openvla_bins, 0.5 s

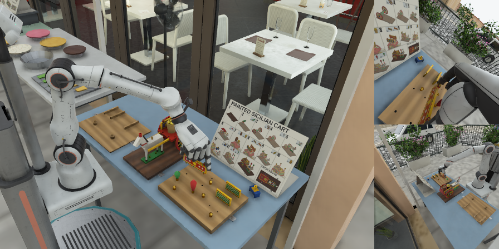R 37 152 1355, -4 81 58, 77 40 -50, 90, tips 21 -10 177, 22 138 179, 9 64 89, -14 60 80, -31 59 72. Base. Camera 1048, 3 -81 -59

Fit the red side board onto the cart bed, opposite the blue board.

122 74 126 129 76 88 139 128 128 128 128 128 128 128 128 128 128 128 128 128 128 128 128 128 128
